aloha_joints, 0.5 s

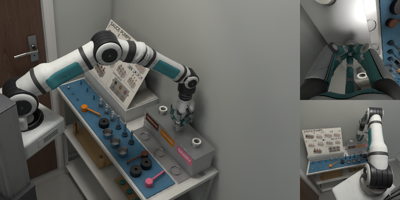R joints 36 55 68 0 56 -121, 606 -393 165, 0 0 -100, 9 100 0, 10, tips 0 -14 146, 13 -4 146, 8 10 146, -7 10 146, -12 -4 146. Torso joints 735. Base. Camera -564 -907 1330, 66 39 -64, 57 -82 9
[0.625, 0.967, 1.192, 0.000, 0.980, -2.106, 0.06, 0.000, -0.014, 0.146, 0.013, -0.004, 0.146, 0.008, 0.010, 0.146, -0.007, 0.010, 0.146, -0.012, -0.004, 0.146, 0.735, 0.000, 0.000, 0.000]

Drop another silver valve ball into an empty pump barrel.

[0.624, 0.961, 1.204, 0.000, 0.973, -2.104, 0.00, 0.000, -0.009, 0.143, 0.006, -0.003, 0.142, 0.005, 0.005, 0.143, -0.004, 0.005, 0.143, -0.007, -0.003, 0.143, 0.735, 0.000, 0.000, 0.000]
